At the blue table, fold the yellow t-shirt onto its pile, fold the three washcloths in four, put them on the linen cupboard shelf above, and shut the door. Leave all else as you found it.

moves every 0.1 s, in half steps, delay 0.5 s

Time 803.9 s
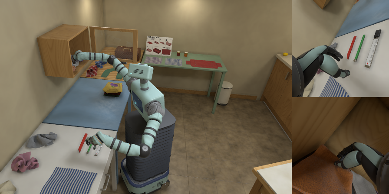C532 R317702686452588491412453510004t512532605i518552606m504547604e430687705 L417770512490599509576514437042t512488604i518433605m504433605e509748485

hold
Rt498498500i500505500m500506501
Rm500505500
Ri499506500m500505500
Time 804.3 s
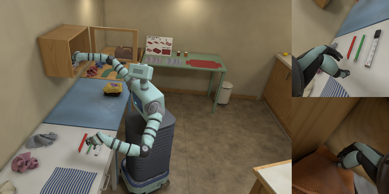C532 R314704686452587491412453510004t512532605i518552606m504547604e428687703 L417770512490599509576514437042t512488604i518433605m504433605e509748485

Ri499508501m500506501
Ri500508501m500507501
Ri500508500m500507501
Ri500506500m500507501
Rt500499500i500506499m500507500
Ri500507499m500507500
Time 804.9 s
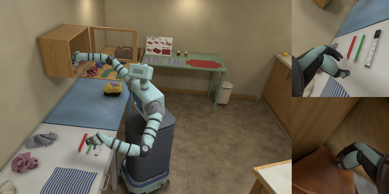C532 R314704686452587491412453510010t511531604i517557606m504552605e428687703 L417770512490599509576514437042t512488604i518433605m504433605e509748485

Ri501507499m500507500
Ri501506499m500507500
Rm500507500
R504494499i500502500m500507499
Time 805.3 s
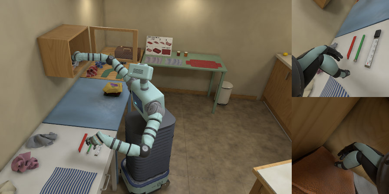C532 R314704686452587491412453510020t510531604i517566607m504560606e428687703 L417770512490599509576514437042t512488604i518433605m504433605e509748485

R504490499m500505499
R504486501
R504476501
R506466501500500498500
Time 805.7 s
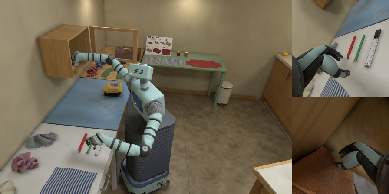C532 R314704686452587491412453510028t511531604i518574605m504569606e428687703 L417770512490599509576514437042t512488604i518433605m504433605e509748485

R512458504
R517452506
R525456507502500500500
R533464506
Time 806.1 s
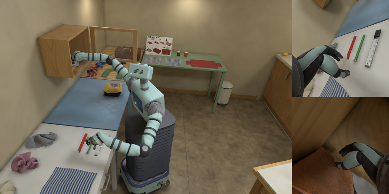C532 R314702687452587491412453510033t510530604i518576605m504576605e428687702 L417770512490599509576514437042t512488604i518433605m504433605e509748485

R544472504502500500500
R550476503504500501500
R554480501504500501500
R557484499504500499500
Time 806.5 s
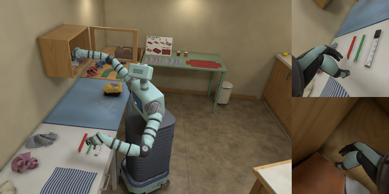C532 R315694687453588491412454509034t510530604i518576605m504576605e428685701 L417770512490599509576514437042t512488604i518433605m504433605e509748485

R557486497
R557488497502498498500
R557490497504498499500
R555492495504498499500
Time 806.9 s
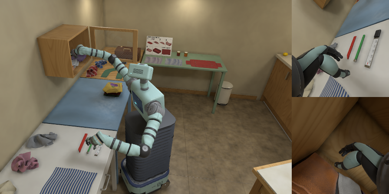C532 R324688688452588493412453508034t510530604i518576605m504576605e433686708 L417770512490599509576514437042t512488604i518433605m504433605e509748485

R553492495502496498500
R553492495502496498500
R555494493504496499500e512520516
R553494493
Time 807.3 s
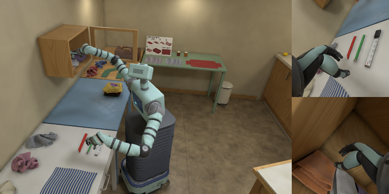C532 R336686688453588495412453507034t510530604i518576605m504576605e437692716 L417770512490599509576514437042t512488604i518433605m504433605e509748485

R545496494502498498500
R537496495502498498500
R525498495502498498500
R516498498
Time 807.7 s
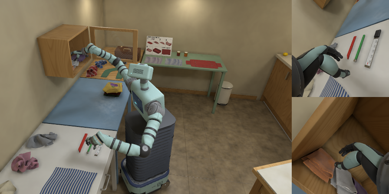C532 R347684688453588496412453504034t510530604i518576605m504576605e440700721 L417770512490599509576514437042t512488604i518433605m504433605e509748485

hold
R504496499
hold
hold
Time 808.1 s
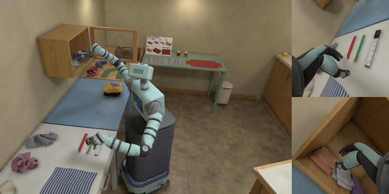C532 R357684686453588497412453502034t510530604i518576605m504576605e442704724 L418770512490599509576514437042t512488604i518433605m504433605e508748485

hold
R502496498
R499494490501496504500
R493488477503492508500
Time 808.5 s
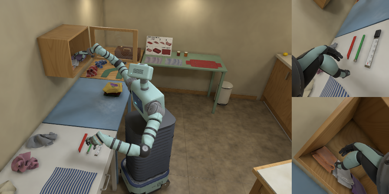C532 R358684686453588497412453501034t510530604i518576605m504576605e442704724 L417770512490599509576514437042t512488604i518433605m504433605e508748485

R485482462506488515500
R479474447509484523500e487488488
R479468431514478530500e484486486
R479462418517474537500e486480484
R484454409523468543500e488474482
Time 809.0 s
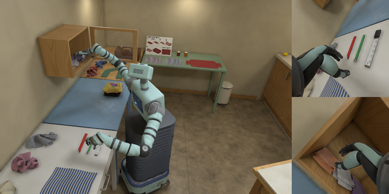C532 R357684684452587497412452499034t510530604i518576605m504576605e442704724 L417770512490599509576514437042t512488604i518433605m504433605e508748485

R493452400528462548500e492472483
R508446376535456555500i504508500
R506492473502502498500i503511500 B500500500
R508498467498512484500i501509500 B500501501
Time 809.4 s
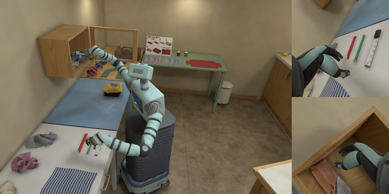C532 R352678672437577497424437482034t510530604i518576605m504576605e439701722 L417770512490599509576514437042t512488604i518433605m504433605e508748485

B500502500
R506502471510506483500 B500501499
hold
hold
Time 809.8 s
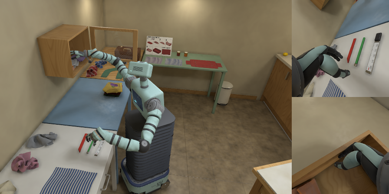C532 R347672666418557489451422462025t511530604i512560606m503574605e438698720 L416768518490599507576512436042t512488604i518433605m504433605e508748485

R495500491500500500500i501505500 L497502496
R495500491
hold
hold
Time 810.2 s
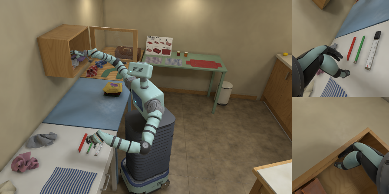C532 R348672666421561491444423470025t511530604i512560606m503575605e438700721 L418770513489599509576514437042t512488604i518433605m504433605e509749485

hold
R504498503i500502500
R508498517i500502500
R512498528
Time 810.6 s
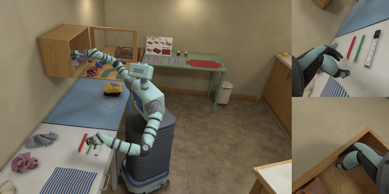C532 R348672666421561490444422472026t511530604i512561605m504576605e438703721 L418770512489599509576514437042t512488604i518433605m504433605e509748485

R517496537
R523496537
R528500530
R530502520
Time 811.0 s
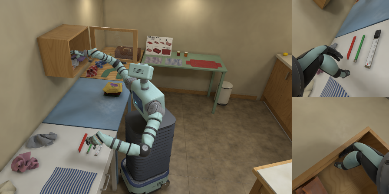C532 R348672667421561490444423470027t511530604i512563605m504576605e438704722 L417771512490599509576514437042t512488604i518433605m504433605e508748485

R533502510
R538504503
R542504500
R543502496
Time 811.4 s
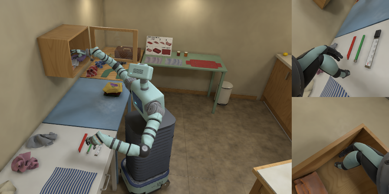C532 R352672674422561491443423470027t511530604i512563605m504576605e438711724 L417770512490599509576514437042t512488604i518433605m504433605e508748485

R541502493
R537502495
R531502494
R523500495
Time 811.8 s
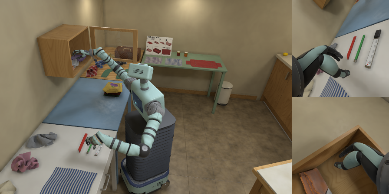C532 R359674676421561491443423470027t511530604i512563605m504576605e438718725 L417771512490599509576514437042t512488604i518433605m504433605e508748485

R517498496
R510498499
hold
hold
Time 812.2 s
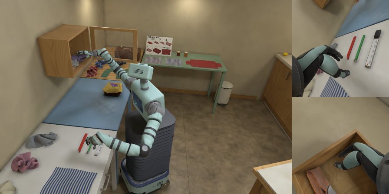C532 R367675675421561492443423470027t511530604i512563605m504576605e439722726 L417770512490599509576514437042t512488604i518433605m504433605e508748485

R504498499502498500500t502488500i505499500m500486500
R504498497t502486500m500487500
R507500495503496504500i504500500
R509500495505494507500i502500500
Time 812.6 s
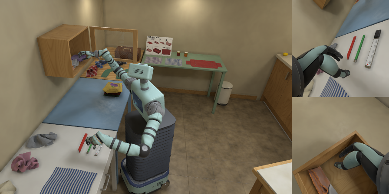C532 R369675675422561492443423470027t511530604i512563605m504576605e440723726 L417770512490599509576514437042t512488604i518433605m504433605e508748485

R509502493507490509500
R511504491509488509500
R513506490511486511500
R516506488512482514500
R516506486514480516500
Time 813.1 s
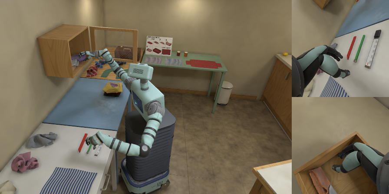C532 R370676674421561491445423467032t512518605i516562605m504564605e440724726 L417770512490599509576514437042t512488604i518433605m504433605e508748485

R516506484514480516500
R516508484514480516500
R518508484516480516500
R518508484516480516500
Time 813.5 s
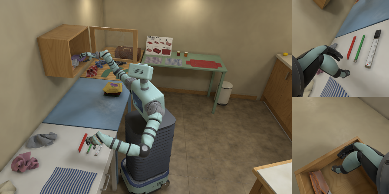C532 R371677672418555488454422458034t512516604i517562605m504563605e440729726 L417770512490599509576514437042t512488604i518433605m504433605e508748485

R518508484514480516500
R516508484514480516500
R517506482514480516500
R518506482514480516500
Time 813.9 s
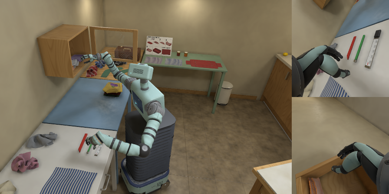C532 R374679668414547481471423444034t512516604i517562605m504563605e440736725 L417770512490599509576514437042t512488604i518433605m504433605e508748485

R520506483516480516500
R518506482516480516500
R518506484514480516500
R518506484514480516500
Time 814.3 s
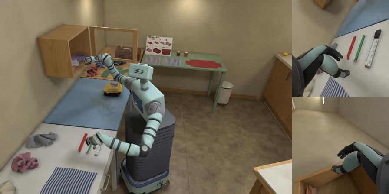C532 R378681665412538473490428432034t512516604i517562605m504563605e440742723 L417770512490599509576514437042t512488604i518433605m504433605e508748485

R518506482516480516500
R519506480516480516500
R519506480514480516500
R521506481514480516500
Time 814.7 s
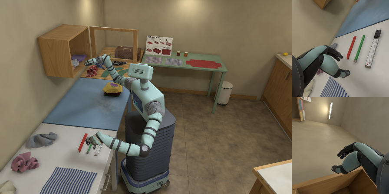C532 R381683660412531463509436424034t512516604i517562605m504563605e439746721 L417770512490599509576514437042t512488604i518433605m504433605e508748485

R520506483516480516500
R520506483516480516500
R519506480514480516500
R519504480514480516500
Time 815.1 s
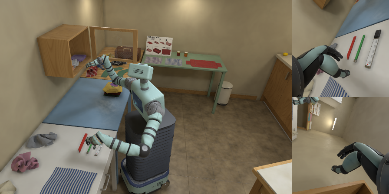C532 R385685656415525454528448420034t512516604i517562605m504563605e436748719 L417770512490599509576514437042t512488604i518433605m504433605e508748485

R521504481516480516500
R521504479516480516500
R521504479514480516500
R521504481514482514500
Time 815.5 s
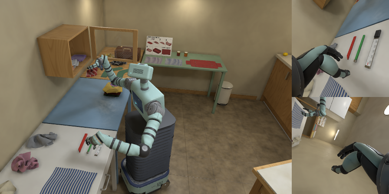C532 R389687652420520444547462420034t512516604i517562605m504563605e434749717 L417770512490599509576514437042t512488604i518433605m504433605e508748485

R518504482514482514500
R516502484513484512500
R516502486509488511500
R513500490507490509500
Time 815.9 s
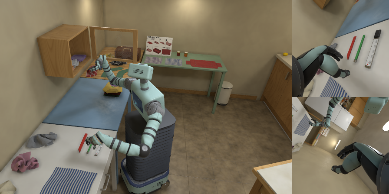C532 R393688647427518434562477425034t512516604i517562605m504563605e431748715 L417770512490599509576514437042t512488604i518433605m504433605e508748485

R511500491507492507500
R509498493505494505500
hold
R504498499
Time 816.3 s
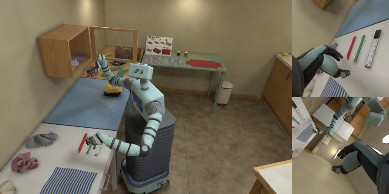C532 R397690642434518427573492433034t512516604i517562605m504563605e428745714 L417770512490599509576514437042t512488604i518433605m504433605e508748485

hold
hold
hold
B498501499
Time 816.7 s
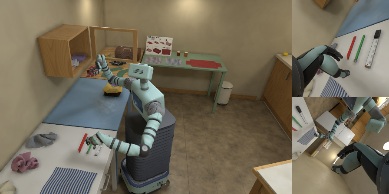C532 R399690640438518423578499437034t512516604i517562605m504563605e427744714 L417770512490599509576514437042t512488604i518433605m504433605e508748485

B491504495
B481508489
B471513482
B462517477
B454519473
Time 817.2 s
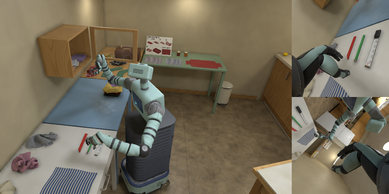C532 R399690640438518423578499437034t512516604i517562605m504563605e427744714 L417771512490599509576514437042t512488604i518433605m504433605e508748485

B448522469
B444525466
B441526464
R503496496 B440526463
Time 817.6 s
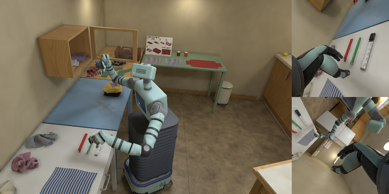C532 R410691646435518426575499434034t512516604i517562605m504563605e439744717 L423771517490599509573514433042t512488604i518433605m504433605e513748486

B441527464
B443526465
B446524467
B452521471
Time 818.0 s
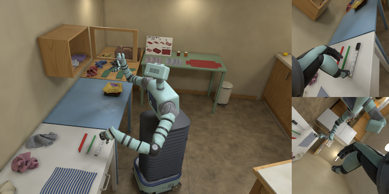C532 R440691657428518433568499427034t512516604i517562605m504563605e473744725 L440770528491599510567514427042t512488604i518433605m504433605e525748488

B459518475
B467514480
B476510485
B485506491
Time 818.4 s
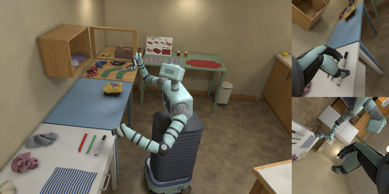C532 R474690666421518441560499420034t512516604i517562605m504563605e514744730 L460770538492599511558514420042t512488604i518433605m504433605e539748489

B495501497
B500493498
B500483495
B498472491
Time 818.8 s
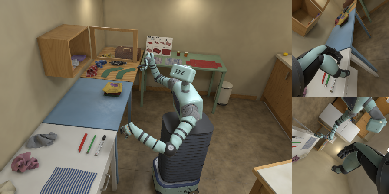C532 R496690670417518447554500416034t512516604i517562605m504563605e543744731 L473770543493599512552514416042t512488604i518433605m504433605e549748489

B497462487
B496454484
B496447482
B495441480
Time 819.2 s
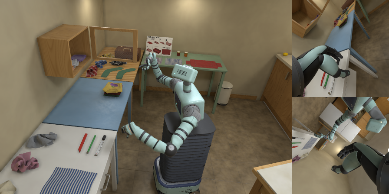C532 R498690672416518448553500415034t512516604i517562605m504563605e550744732 L474771545493599513551514415042t512488604i518433605m504433605e551748490

B495437478
B495435477
B495434477
B494435477
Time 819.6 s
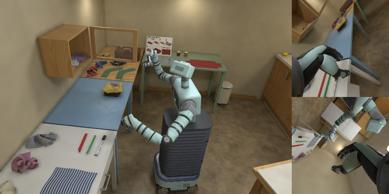C532 R501690695414518452549499413034t512516604i517562605m504563605e554744750 L471770570494599512547514413042t512488604i518433605m504433605e546748508

B495438478
B495443480
B496449483
B497456485
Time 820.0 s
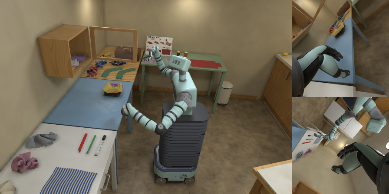C532 R505690730411518458543499410034t512516604i517562605m504563605e562744780 L467771607495599513541514410042t512488604i518433605m504433605e538748539

B498465488
B498475491
B499485495
hold
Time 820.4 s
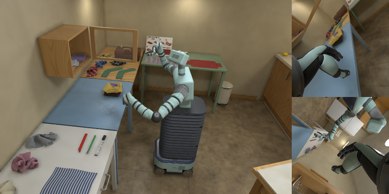C532 R513691764409518463537499407034t512516604i517562605m504563605e572744810 L466770643495599513535513407042t512488604i518433605m504433605e533748571

hold
hold
hold
hold
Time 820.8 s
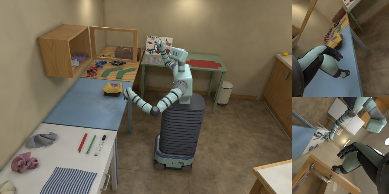C532 R517691781407518466534499406034t512516604i517562605m504563605e579743827 L467770662496599513532513406042t512488604i518433605m504433605e531748590

hold
hold
hold
R494494499
